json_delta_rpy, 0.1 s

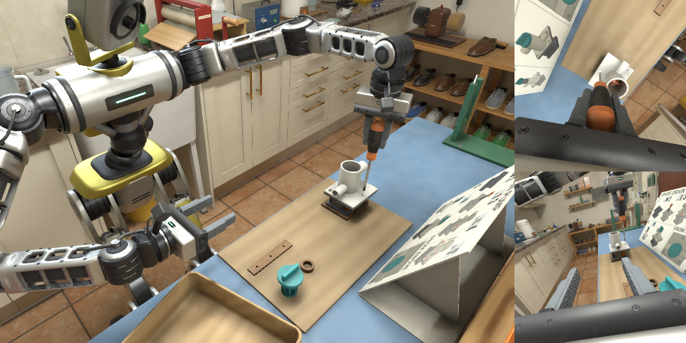R 422 -3 989, 0 100 -6, 100 0 1, 65. L 537 379 1041, 0 0 -100, -95 -32 0, 29. Base. Camera 881 -318 1494, -59 55 -60, 69 73 -1

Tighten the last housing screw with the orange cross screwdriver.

{"left": {"position": {"x": 0.0, "y": 0.0, "z": -3.8}, "grip": 0.17}}
